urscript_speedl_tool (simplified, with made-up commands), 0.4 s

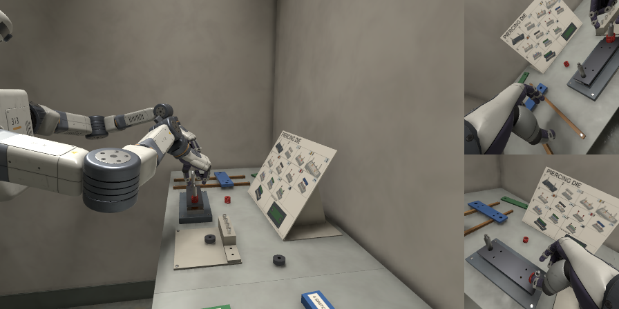R -119 300 927, -11 95 29, 94 1 33, 21, tips 16 22 124, 15 72 126, 6 44 74, -10 40 66, -22 39 60. L -200 285 1236, 0 100 0, -98 0 18, 65, tips 15 -7 125, 24 -86 126, 7 -87 126, -10 -40 66, -22 -39 59. Base. Camera 1209, 0 22 98, 100 0 0

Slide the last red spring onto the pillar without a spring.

right: speedl(in_tool([0.117, 0.188, -0.017, -0.03, -0.12, -0.01]), a=5)
right: rq_move(199)
right: set_thumb([0.000, 0.000, 0.000])
right: set_index([0.000, 0.000, 0.000])
right: set_middle([0.000, 0.000, 0.000])
right: set_ring([0.000, 0.000, 0.000])
right: set_little([0.000, 0.000, 0.000])
left: speedl(in_tool([0.000, 0.000, 0.000, 0.00, 0.00, 0.00]), a=5)
left: rq_move(84)
left: set_thumb([0.000, 0.000, 0.000])
left: set_index([0.000, 0.000, 0.000])
left: set_middle([0.000, 0.000, 0.000])
left: set_ring([0.000, 0.000, 0.000])
left: set_little([0.000, 0.000, 0.000])
set_base([0.000, 0.000, 0.000])
